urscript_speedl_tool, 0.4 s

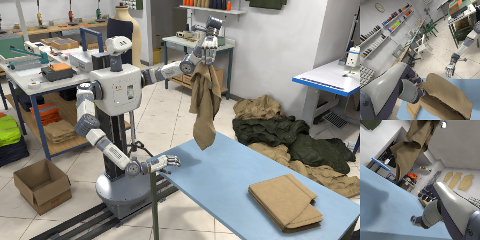R -36 916 1228, 72 65 26, 60 -76 23, 56, tips 15 11 124, 22 82 126, 4 82 125, -13 83 121, -27 85 109. L 130 423 1454, -4 99 -17, 25 17 95, 0, tips 16 -33 123, 21 -47 125, 3 -44 124, -12 -47 122, -28 -88 110. Base. Camera 1725, 0 46 89, 100 0 0

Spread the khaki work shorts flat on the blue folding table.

speedl(in_tool([0.000, 0.000, 0.000, 0.00, 0.00, 0.00]), a=5) # right
rq_move(108) # right
set_thumb([0.000, 0.000, 0.000]) # right
set_index([0.000, 0.000, 0.000]) # right
set_middle([0.000, 0.000, 0.000]) # right
set_ring([0.000, 0.000, 0.000]) # right
set_little([0.000, 0.000, 0.000]) # right
speedl(in_tool([0.000, 0.000, 0.000, 0.00, 0.00, 0.00]), a=5) # left
rq_move(255) # left
set_thumb([0.000, 0.000, 0.000]) # left
set_index([0.000, 0.000, 0.000]) # left
set_middle([0.000, 0.000, 0.000]) # left
set_ring([0.000, 0.000, 0.000]) # left
set_little([0.000, 0.000, 0.000]) # left
set_base([0.000, 0.000, 0.000])
